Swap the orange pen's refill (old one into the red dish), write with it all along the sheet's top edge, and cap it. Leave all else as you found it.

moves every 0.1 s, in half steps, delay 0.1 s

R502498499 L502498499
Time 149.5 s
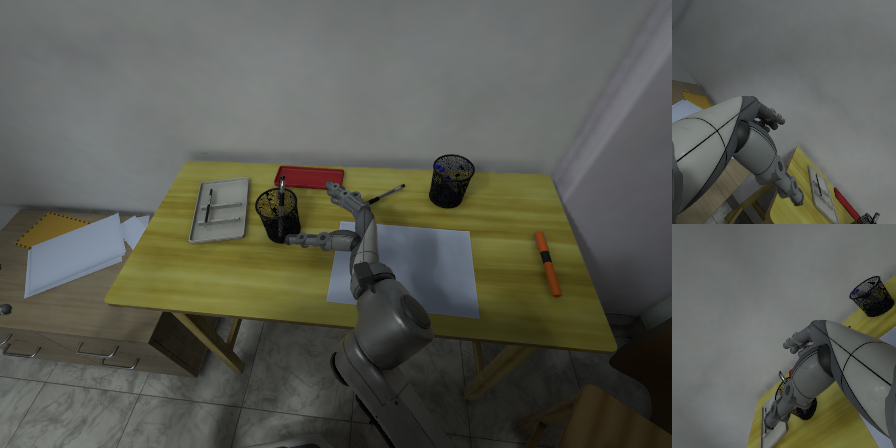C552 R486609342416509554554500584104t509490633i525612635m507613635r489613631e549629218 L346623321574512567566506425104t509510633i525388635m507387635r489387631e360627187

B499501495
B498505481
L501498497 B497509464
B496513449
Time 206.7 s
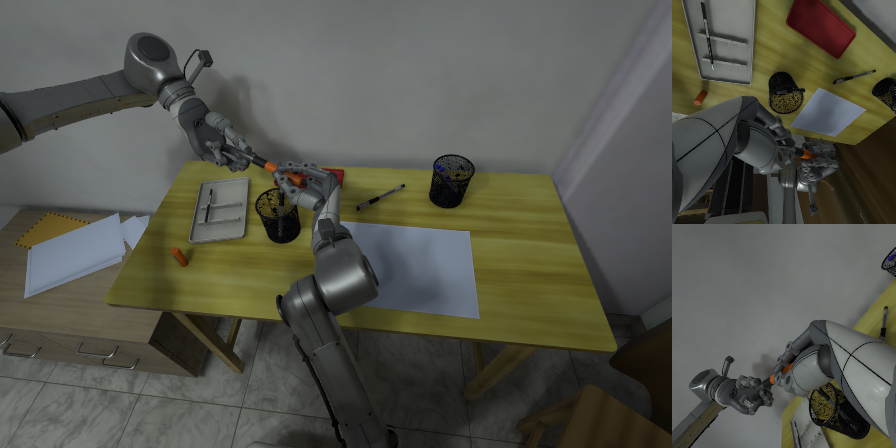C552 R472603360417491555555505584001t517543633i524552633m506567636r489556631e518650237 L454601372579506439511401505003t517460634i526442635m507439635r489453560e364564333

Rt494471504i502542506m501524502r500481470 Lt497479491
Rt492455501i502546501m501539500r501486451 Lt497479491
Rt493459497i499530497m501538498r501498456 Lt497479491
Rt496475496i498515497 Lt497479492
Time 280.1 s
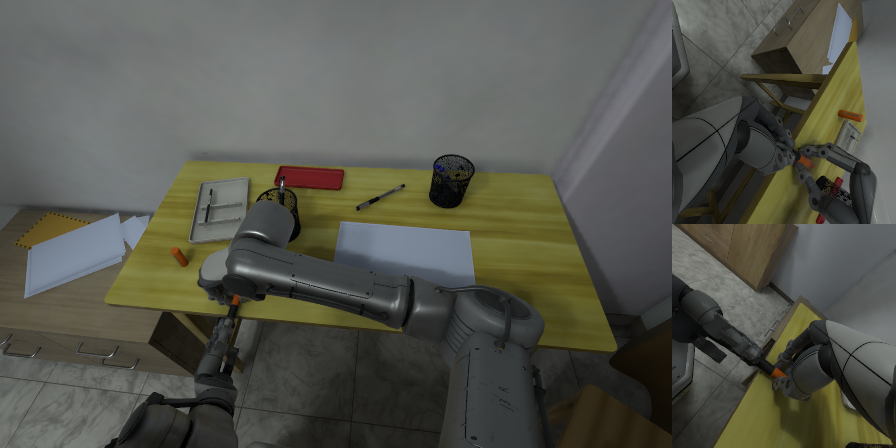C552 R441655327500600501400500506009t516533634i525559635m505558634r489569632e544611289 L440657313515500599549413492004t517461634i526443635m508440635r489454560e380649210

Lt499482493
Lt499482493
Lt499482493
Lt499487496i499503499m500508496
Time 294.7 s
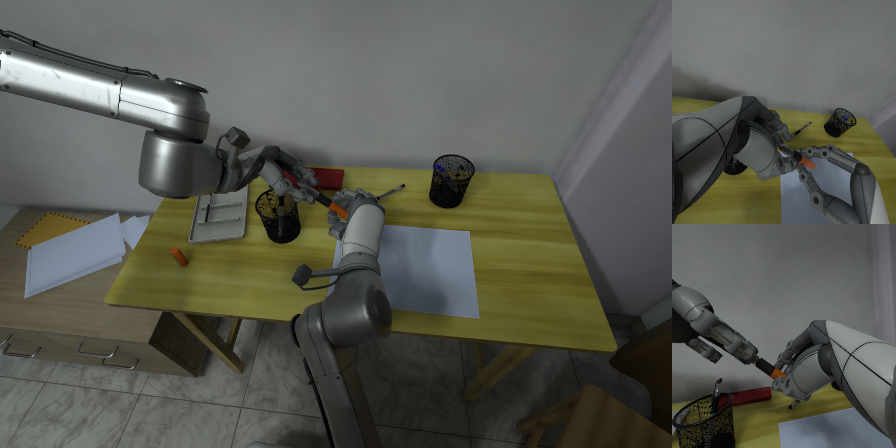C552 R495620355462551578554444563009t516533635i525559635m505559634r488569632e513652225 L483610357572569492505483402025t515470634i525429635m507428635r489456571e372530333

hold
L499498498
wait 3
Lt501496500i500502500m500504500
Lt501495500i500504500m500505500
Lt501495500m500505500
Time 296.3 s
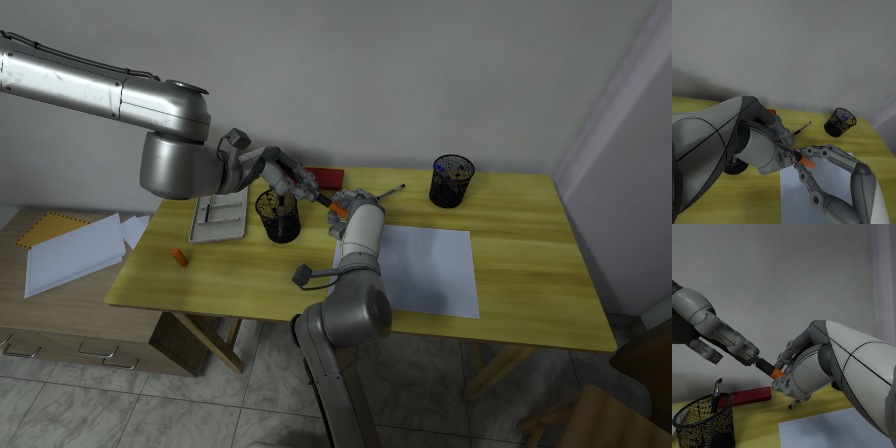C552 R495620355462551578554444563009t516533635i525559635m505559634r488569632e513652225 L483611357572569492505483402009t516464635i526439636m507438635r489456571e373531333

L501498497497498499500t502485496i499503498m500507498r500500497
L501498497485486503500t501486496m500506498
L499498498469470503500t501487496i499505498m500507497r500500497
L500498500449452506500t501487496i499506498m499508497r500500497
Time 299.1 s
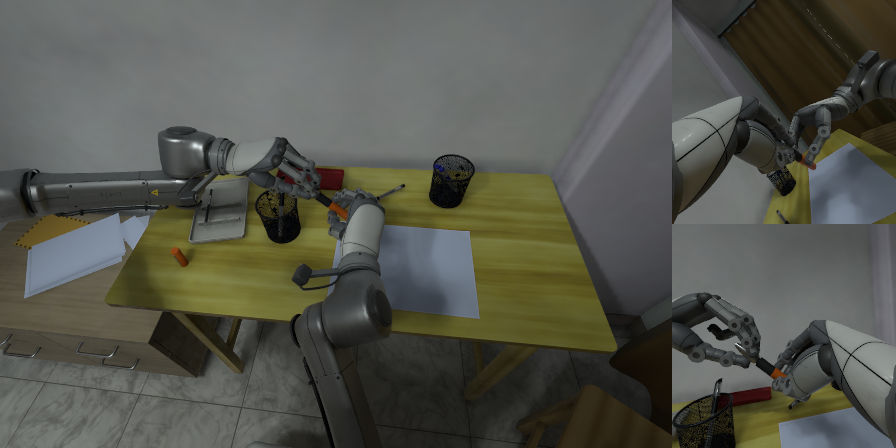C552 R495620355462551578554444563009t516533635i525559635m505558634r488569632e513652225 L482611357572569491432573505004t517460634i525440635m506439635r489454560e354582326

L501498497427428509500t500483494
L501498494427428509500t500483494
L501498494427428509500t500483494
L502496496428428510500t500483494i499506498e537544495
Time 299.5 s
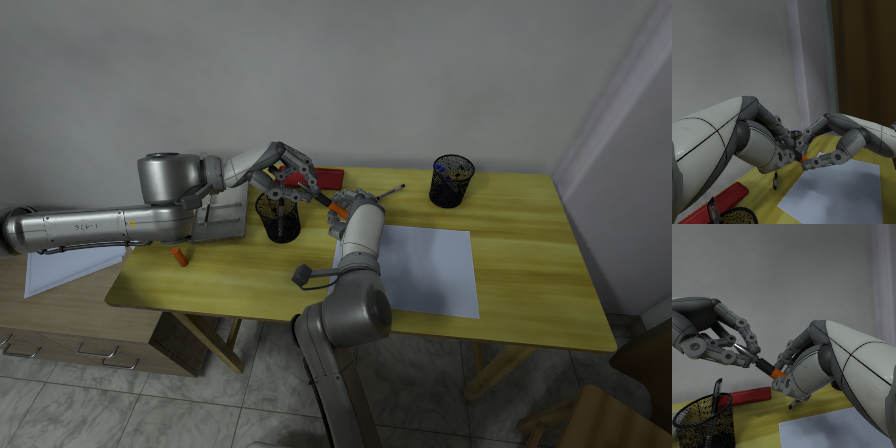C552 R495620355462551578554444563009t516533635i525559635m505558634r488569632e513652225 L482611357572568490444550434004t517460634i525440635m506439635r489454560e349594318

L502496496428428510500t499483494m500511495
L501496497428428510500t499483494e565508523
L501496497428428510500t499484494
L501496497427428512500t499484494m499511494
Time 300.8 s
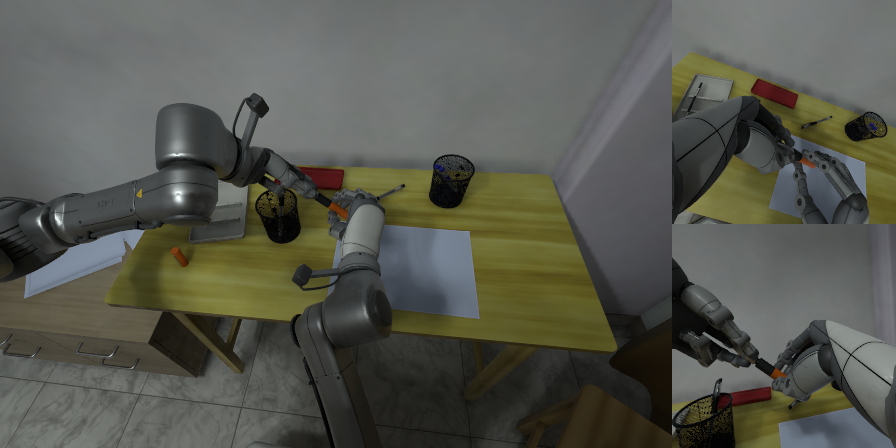C552 R495620355462551578554444563009t516533635i525559635m505559634r488569632e513652225 L483610357572569492532456416004t517460634i525441635m507439635r489454560e374598325

Lt499484494i499505498
L499498498t499484495
Lt499484495
L499498498t499484494
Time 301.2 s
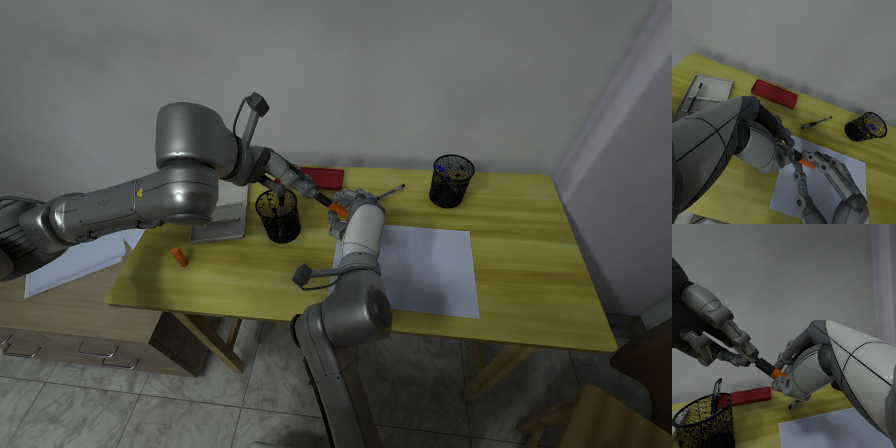C552 R495620355462551578554444563009t516533635i525559635m505559634r488569632e513652225 L483610357572569492532456416004t517460634i526441635m507439635r489454560e374598325

L499498498493492500500t499484494
L499498498477478501500t499484494m499512494
L501498497475476502500t499484494
L502498499487488501500t499484494
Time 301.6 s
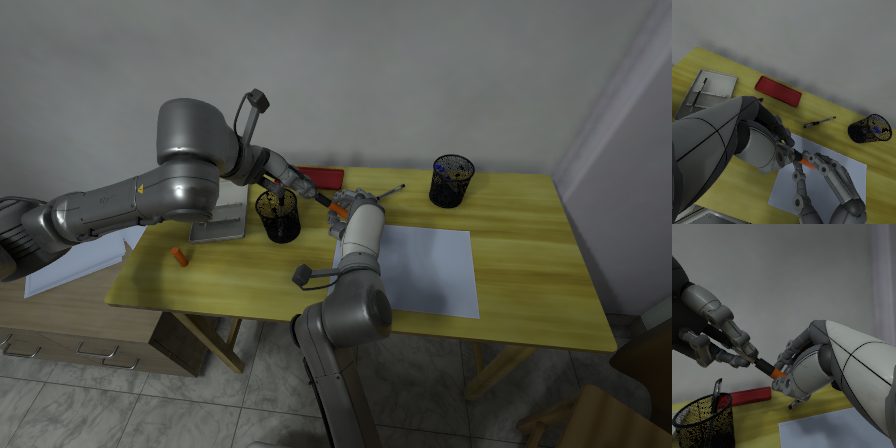C552 R495620355462551578554444563009t516533635i525559635m505559634r488569632e513652225 L482610357573568492538450422004t517460634i526441635m507439635r489454560e376598325

Lt499484494
Lt499484494
Lt499484495
L498496497t499484495
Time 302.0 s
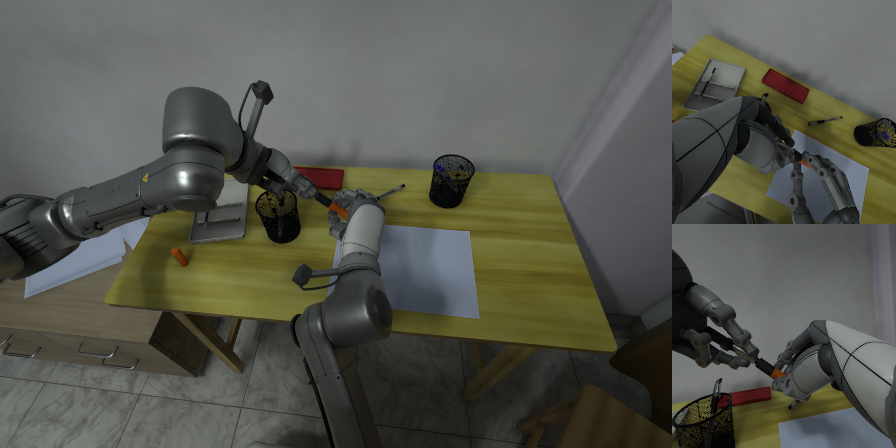C552 R495620355462551578554444563009t516533635i525559635m505559634r488569632e513652225 L482610357573568492543446428004t517460634i526441635m507439635r489454560e378598325

L496494498t499484494
L494492499t499484494
L493492500t499484494
L492492498t499484494
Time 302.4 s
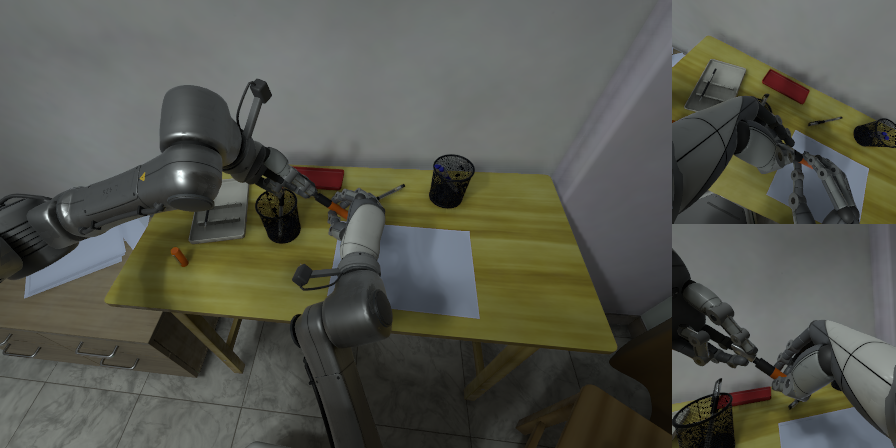C552 R495620355462551578554444563009t516533635i525559635m505559634r488569632e513652225 L482610357573568492543446428004t517460634i526441635m507439635r489454560e378598325

L492492498t499484494
L494494499t499484494
L497496499t499484494
Lt499484494m499512493
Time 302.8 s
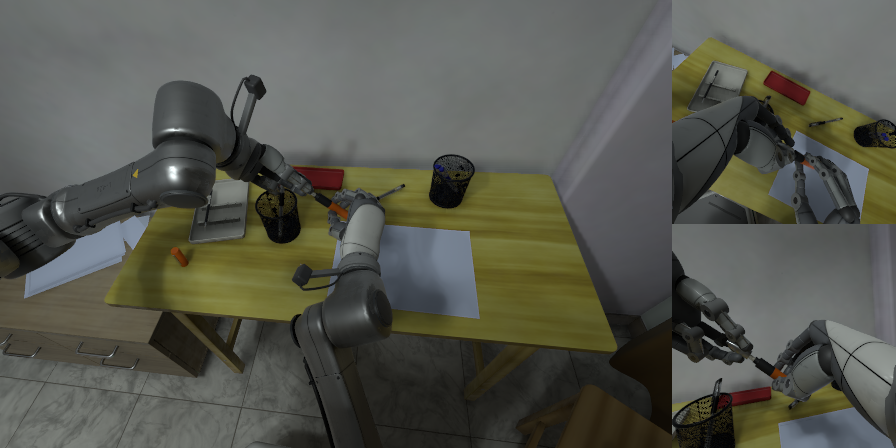C552 R495620355462551578554444563009t516533635i525559635m505559634r488569632e513652225 L480608357573568492543446428004t517460634i526441635m507439635r489454560e376597326

Lt499484494
Lt499484494
L496496498t499484494
L492492498t499484494
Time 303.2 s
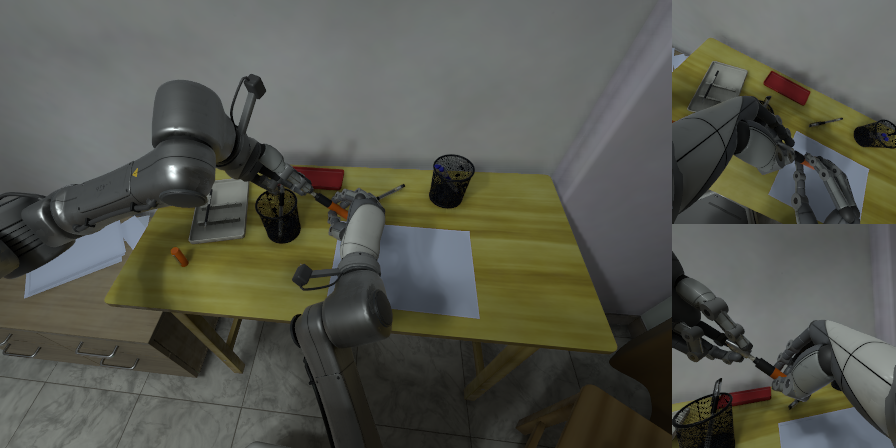C552 R495620355462551578554444563009t516533635i525559635m505559634r488569632e513652225 L480608357573568492543446428004t517460634i526441635m508439635r489454560e376597326

L486486500t499484494
L477476501t499484494
L472470501t499484494
L469470501t499484494
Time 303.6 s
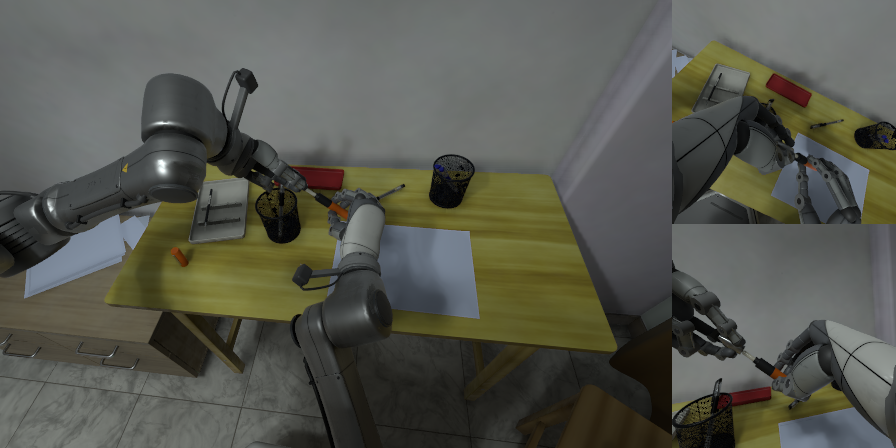C552 R495620355462551578554444563009t516533635i525559635m505559634r488569632e513652225 L477605357573568492543446428004t517460634i526441635m508439635r489454560e374596326

L475474502t499484494
L483482499498500501500t499484495m498513493
L490490499t499484495
Lt499484494
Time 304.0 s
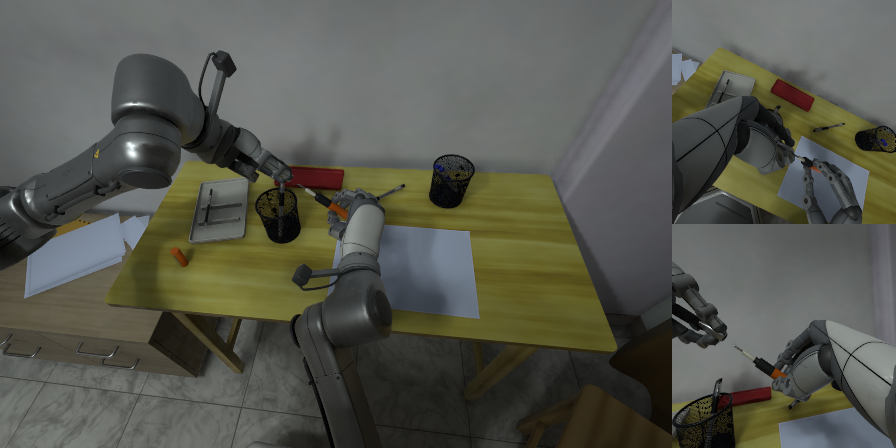C552 R495620355462551578554444563009t516533635i525559635m505559634r488569632e513652225 L472600358572568492543446428004t517460634i526441635m507439635r489454560e370594326

Lt499485494
Lt499485494
Lt499485495
L497500499501500502500t499485495m500512494
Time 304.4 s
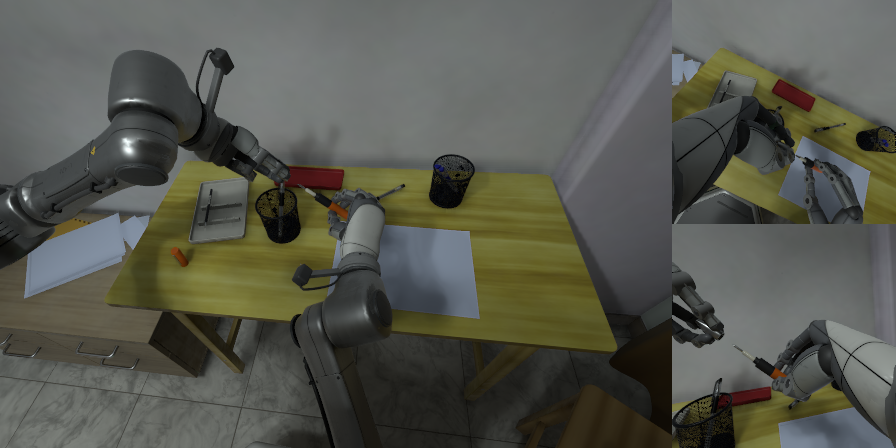C552 R495620355462551578554444563009t516533635i525559635m505559634r488569632e513652225 L472600358572569491543446428004t517460634i526441635m506440635r489454560e370593326

L492504498503502505500t499485495
L483512496505508508500t499484495e484488501
L472522494507514515500t499484495
L462530493509516521500t499484494
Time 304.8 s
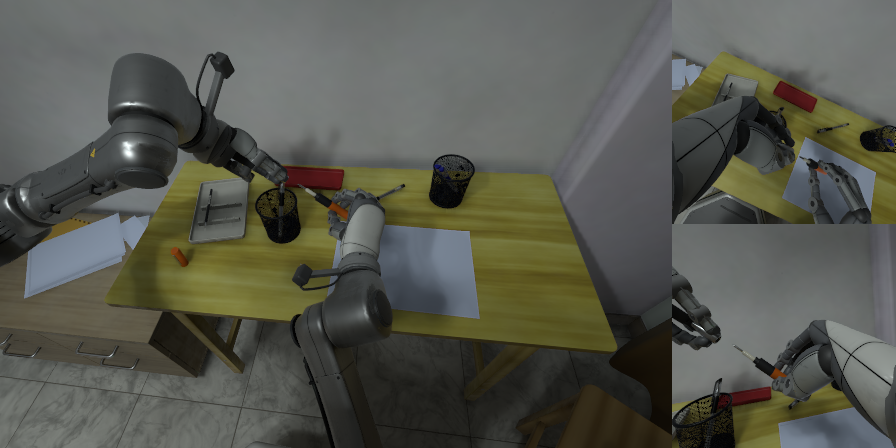C552 R495620355462551578554444563009t516533635i525559635m505559634r488569632e513652225 L470602358570571491543449426004t517460634i526441635m507440635r489454560e368592326

L457538492512518526500t499484494
L454542491513520527500t499484494
L452542493513522527500t499485494
L453544490511522528500t499485495
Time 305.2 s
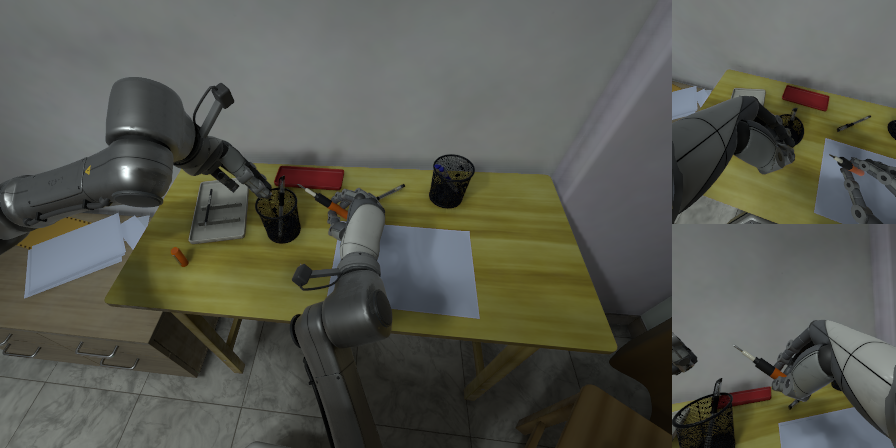C552 R495620355462551578554444563009t516533635i525559635m505559634r488569632e513652225 L460610357555583489540462417004t517460634i526441635m507439635r489454560e361590325

L453544490511522528500t499485495
L454544491513522527500t499485495i499504498
L454542491513522527500t499484494
L453544490513520527500t499484494
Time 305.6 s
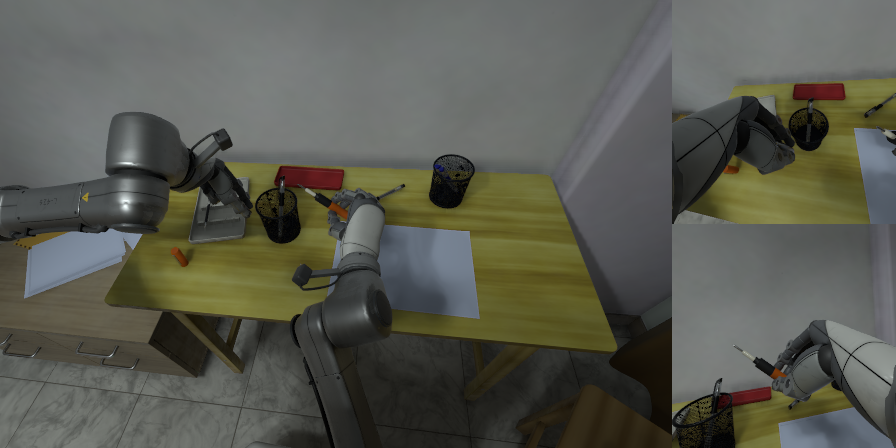C552 R495620355462551578554444563009t516533635i525559635m505559634r488569632e513652225 L449621355535593490532478408004t517461634i526441635m507440635r489454560e354589323

L453544490513520527500t499484495
L456544490513520527500t499485495e473492491
L459546491512520526500t499485495
L464546492510518522500t499484495m499513493
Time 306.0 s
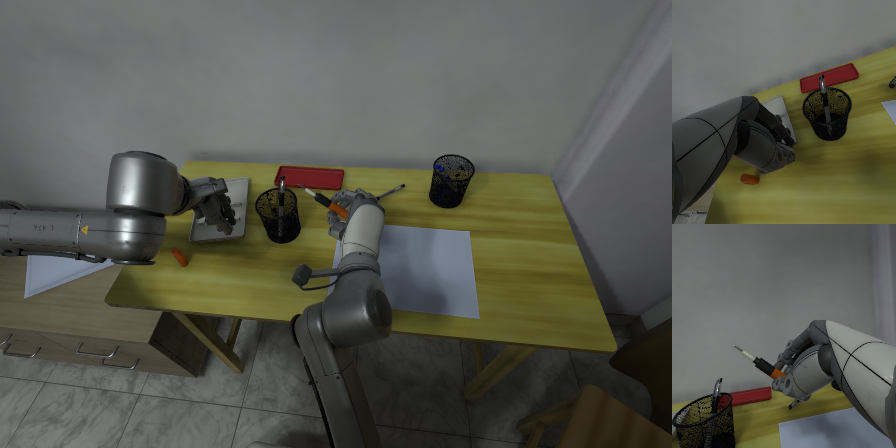C552 R495620355462551578554444563009t516533635i525559635m505559634r488569632e513652225 L438631354514599495520493402004t517460634i526441634m507439635r489454560e348588321

L474548493506512517500t499484495
L482550495504506509500t499484495m498513493
L493550497502504503500t499484494
L499548498t499484494e502518492
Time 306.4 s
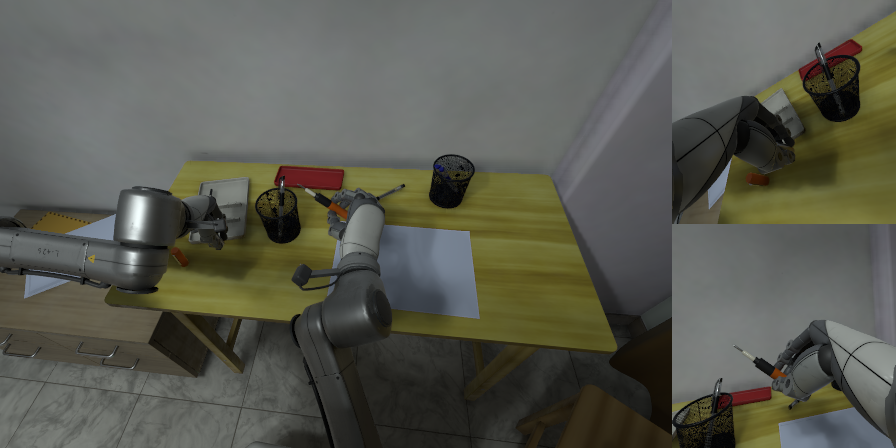C552 R495620355462551578554444563009t516533635i525559635m505559634r488569632e513652225 L432641353501600500511500401004t517460634i526441634m507440635r489454560e345591318

L501542497t499485494
L501532497t499485495
L501522497t499485495
L502510499t499485495
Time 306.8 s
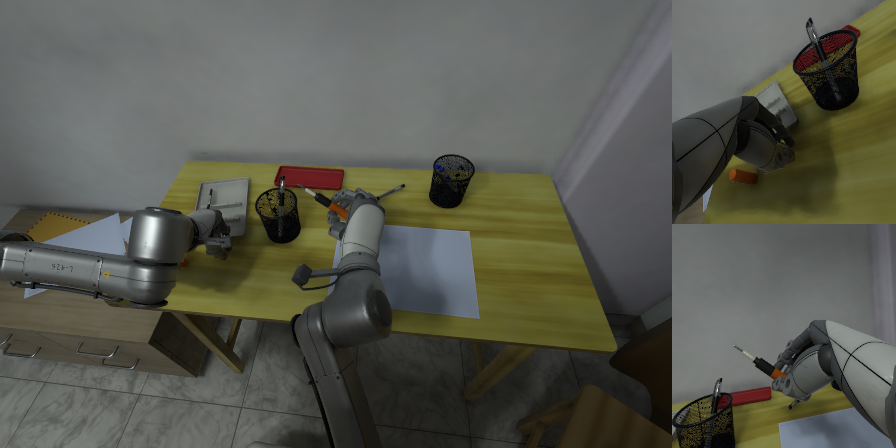C552 R495620355462551578554444563009t516533635i525559635m505559634r488569632e513652225 L431651353500600500510500401003t517460634i526440634m505440635r489454560e345595316

L502502499t498485495
Lt498485495
Lt498485495
Lt498485495
L501500497t498485495
L501504497t498485495
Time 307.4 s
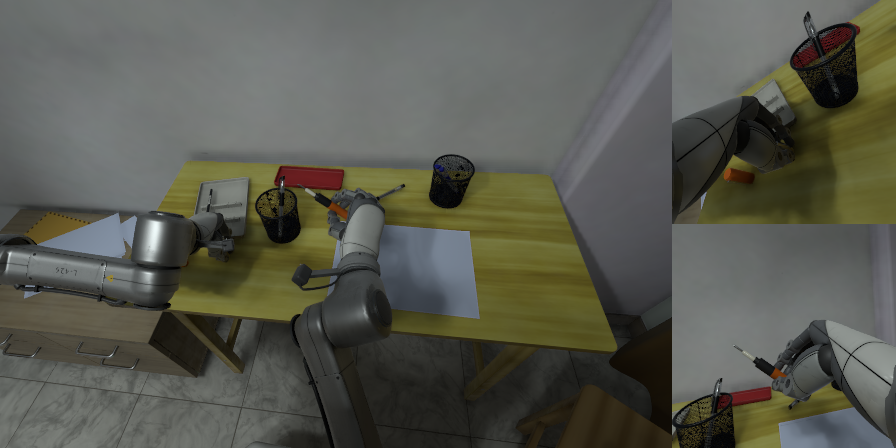C552 R495620355462551578554444563009t516533635i525559635m505559634r488569632e513652225 L432652353501600500510500401003t517460634i526441634m505440635r489454560e346596316

L499506498t498485495
L500508500t498485495
L500508500t498485495
L501508497t498485495
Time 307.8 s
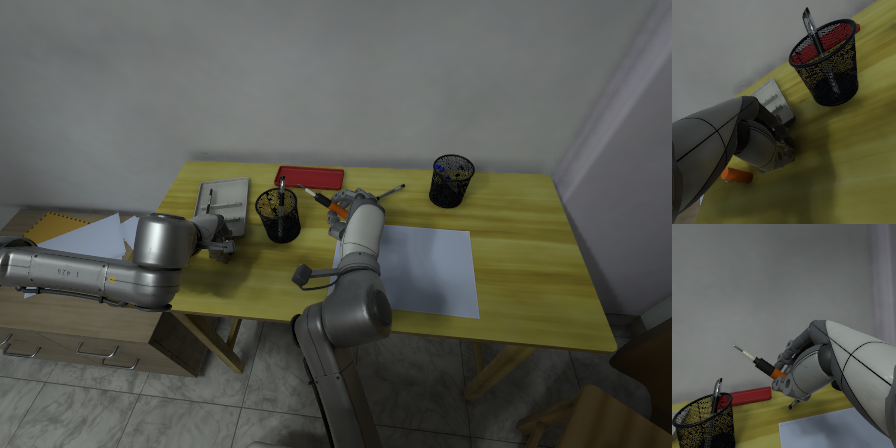C552 R495620355462551578554444563009t516533635i525559635m505559634r488569632e513652225 L431654353501600500510500401003t517460634i526441634m505440635r489454560e346596315

L501506497t498485495
L501508497t497485495
L499512498t497485495
L499498498t497485494
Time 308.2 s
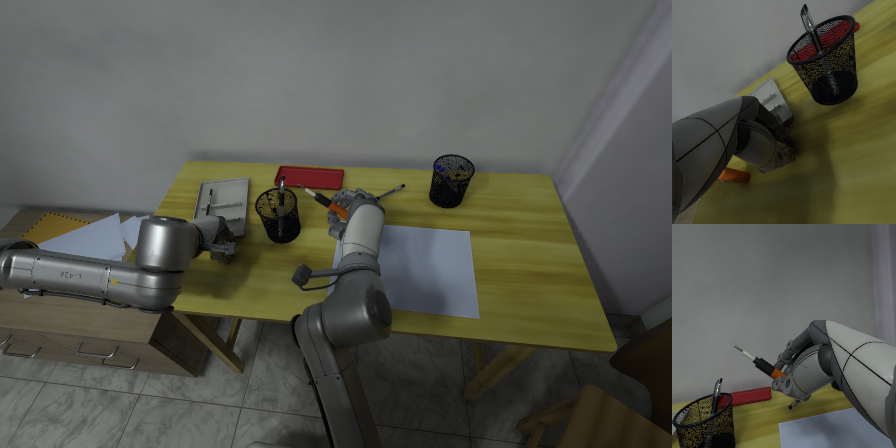C552 R495620355462550578554444563009t516533635i525559635m505559634r488569632e513652225 L432655353501600501510501401003t517460634i526441634m505440634r489454560e346597315

Lt497485494
Lt497485494
L501498497t497485495
Lt497485495
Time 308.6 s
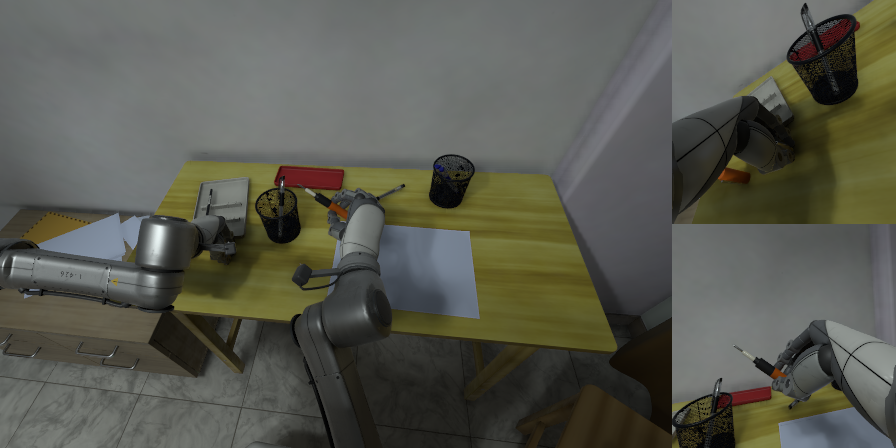C552 R495620355462551578554444563009t516533635i525559635m505559634r488569632e513652225 L432655353501600500510500401003t517460634i526441634m505441634r489454560e346597315

Lt497485495
Lt498491497i499503499m500507497
Lt500498500i500501500m500501500
Lt500501500i500499500m500499500
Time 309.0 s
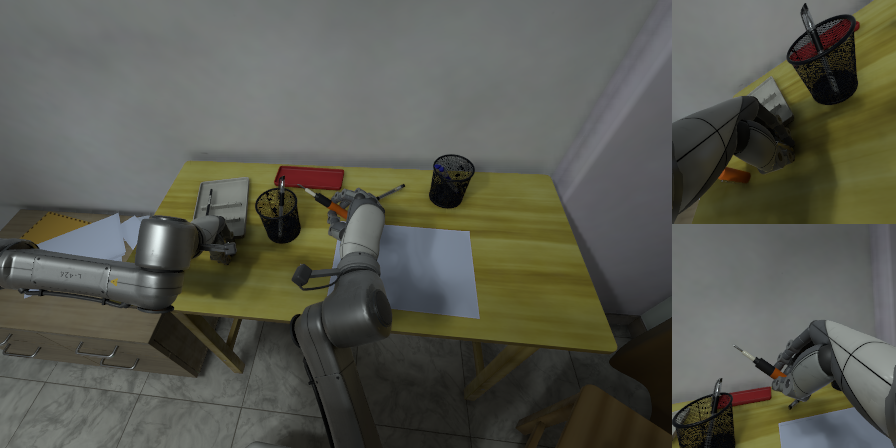C552 R495620355462551578554444563009t516533635i525559635m505559634r488569632e513652225 L432655353501600500510500401004t517460634i526440634m505441634r489454560e346597315

hold
Li500499500m500499500
Lt500501500i500498500m500499500
Lt499504500i500495500m500496500
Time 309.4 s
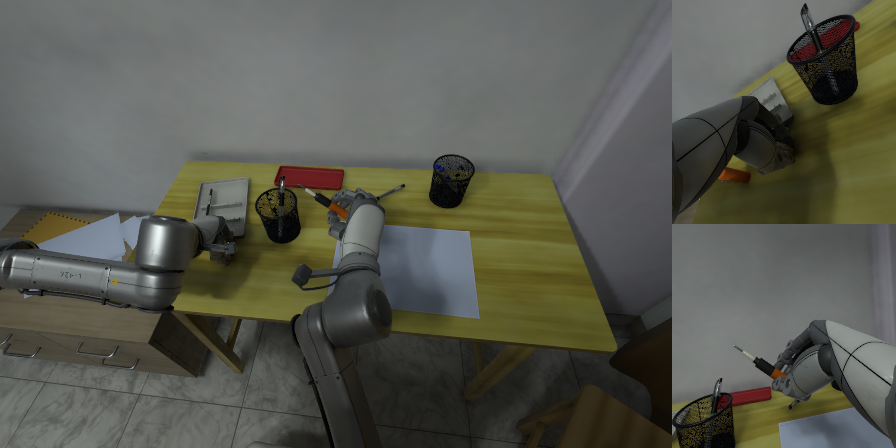C552 R495620355462551578554444563009t516533635i525559635m505559634r488569632e513652225 L432655353501600500510500401007t516462634i526439635m505439634r489454560e346597315

Lt499509499i500490500m501490500r500502504
Lt499508500i500490501m501490501r500503507
Lr500503507
Lr500501506
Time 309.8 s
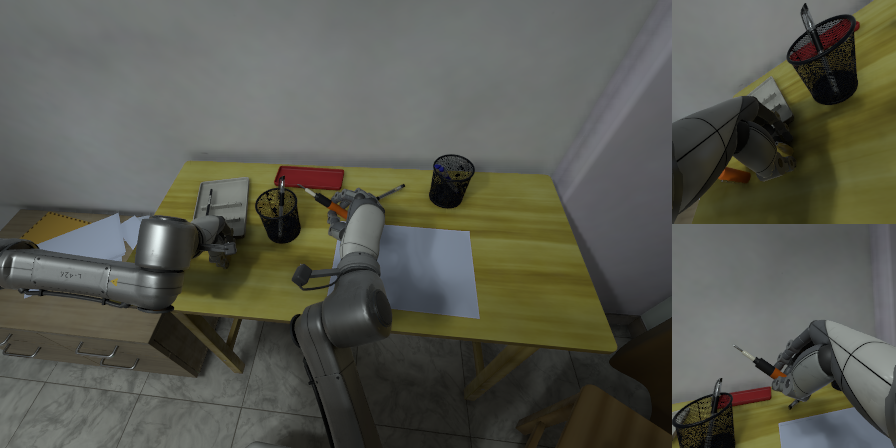C552 R495620355462551578554444563009t516533635i525559635m505559634r488569632e513652225 L432655353501600500510500401025t515470634i526429635m506429635r489456565e346597315

Lm501499500r500500504
hold
L501496497r500500502
hold
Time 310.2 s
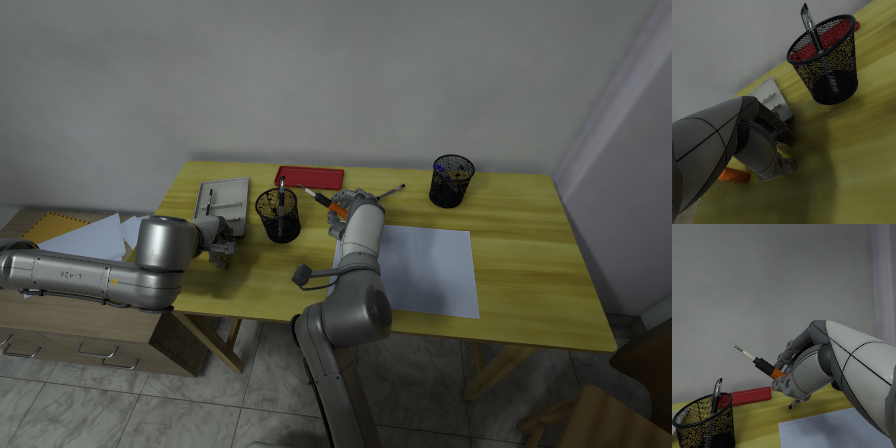C552 R495620355462551578554444563009t516533635i525559635m505559634r488569632e513652225 L432655353501600500510500401028t515472634i526427635m507427635r489457570e346597315

hold
L499496498
L499492498
L502484499
L502472499
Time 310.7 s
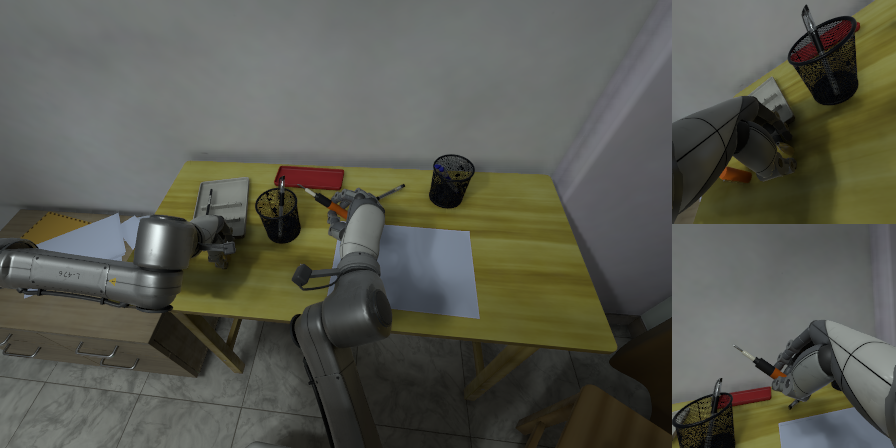C552 R495620355462551578554444563009t516533635i525559635m505559634r488569632e513652225 L431654353501600500510500401028t515472634i526427635m507427635r489457571e346597315

L501462497
L501452497
L502446499e503472515
L502450499e503470515
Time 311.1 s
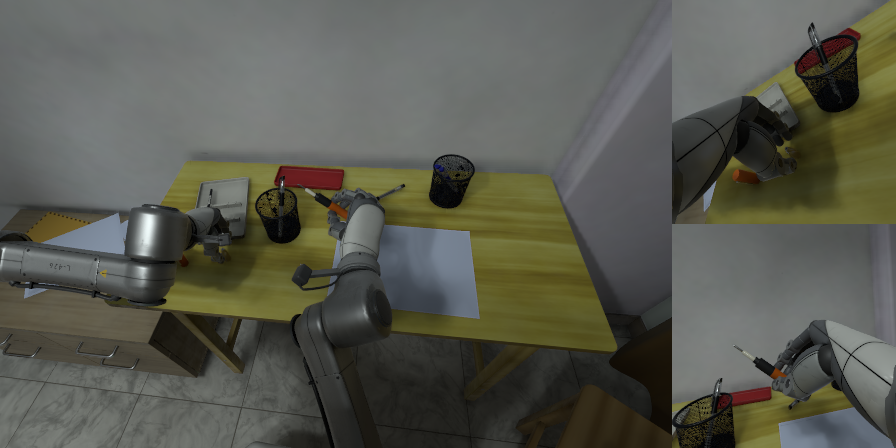C552 R495620355462551578554444563009t516533635i525559635m505559634r488569632e513652225 L431647353501600500510500401028t515472634i526427635m507427635r489457571e345594316

L502458499
L501472497
L501482497
hold
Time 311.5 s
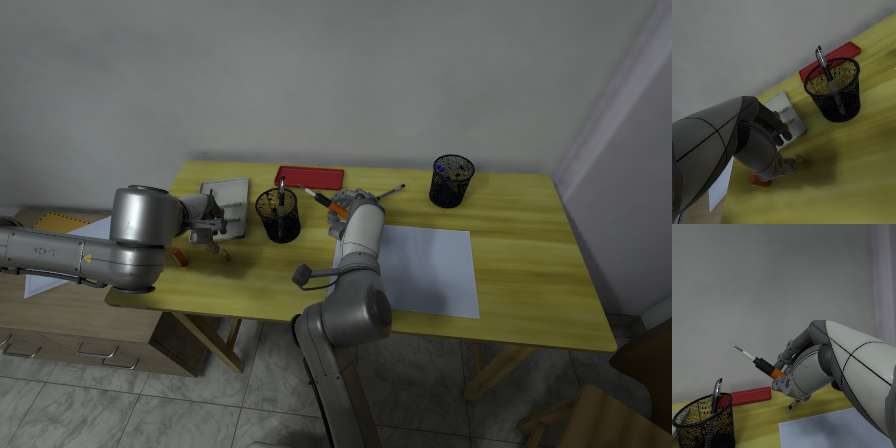C552 R495620355462551578554444563009t516533635i525559635m505559634r488569632e513652225 L432638353501600500510500401028t515472634i526427635m507427635r489457571e345589318

hold
hold
Li499499500
Lt499507501i499491502m499507495
Lt497520502i497477503m498520480
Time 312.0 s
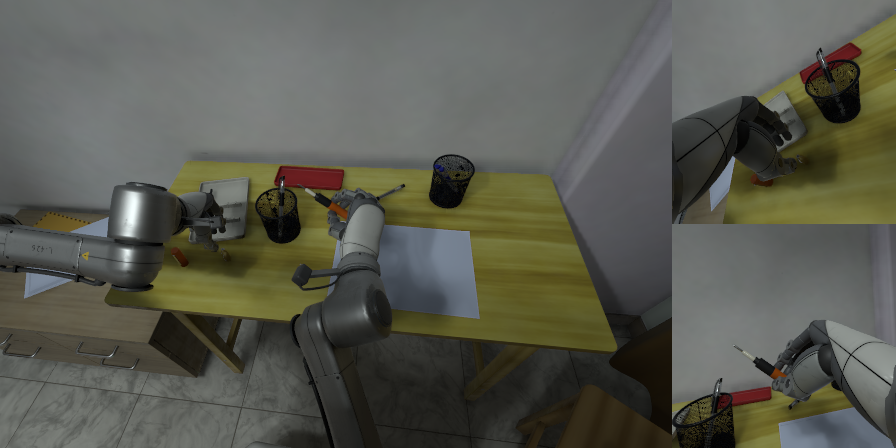C552 R495620355462551578554444563009t516533635i525559635m505559634r488569632e513652225 L432637353500600500510500401028t515472634i526427636m507428635r489457571e345589319

Lt495531500i494469500m499523462
Lt495530498i494472497m501515459
Lt497519497i494484496m501505470
Lm501500486
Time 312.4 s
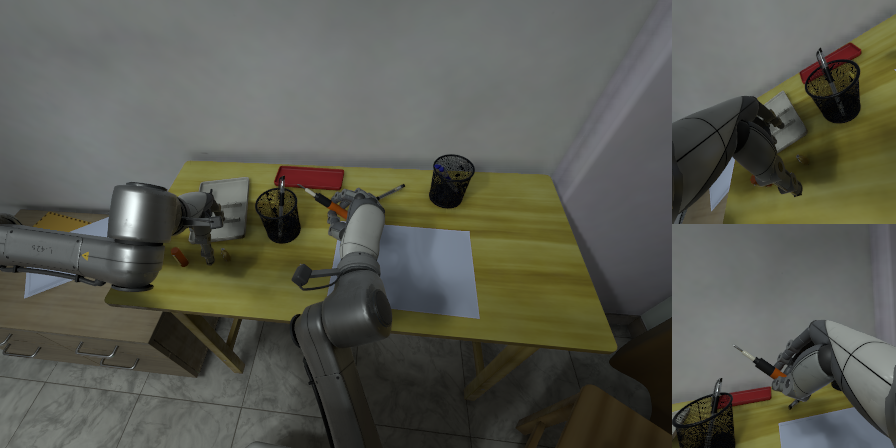C552 R495620355462551578554444563009t516533635i525559635m505559634r488569632e513652225 L432637353500600500510500401067t509505634i519392636m506452591r489457571e345589319

Lm500501494
Lm500501497
hold
Lm500500499
L502494499t501495501i500507501
